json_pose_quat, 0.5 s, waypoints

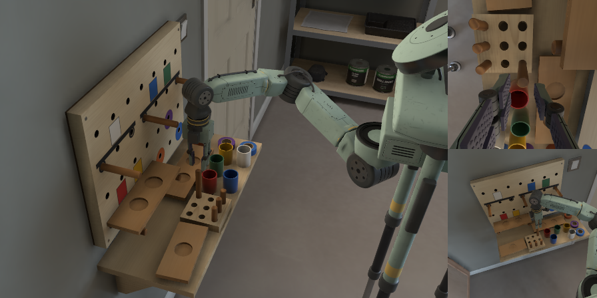R 736 69 177, 1 0 -100, 100 0 1, 30. Base. Camera 311 1156 1100, 24 -76 -60, -95 -31 2
{"arm": {"position": [0.736, 0.069, 0.177], "rotation": [0.003, 0.708, 0.707, 0.001], "gripper": 0.030}, "base": [0.000, 0.000, 0.000]}

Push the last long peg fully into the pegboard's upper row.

{"arm": {"position": [0.736, 0.071, 0.129], "rotation": [0.004, 0.708, 0.707, 0.000]}}
